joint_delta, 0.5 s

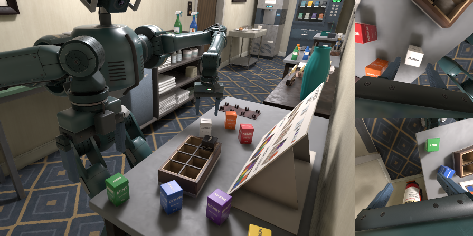R joints 124 76 -109 113 -78 99 -144, 382 -367 220, 1 0 -100, 0 100 0, 110. L joints 104 54 -108 128 -88 79 13, 353 191 108, 0 0 -100, -86 -51 0, 64. Torso joints 355. Base. Camera 732 -622 516, -48 76 -44, 84 55 2

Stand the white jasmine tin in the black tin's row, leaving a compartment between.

L472495486496465480488500 B500500500
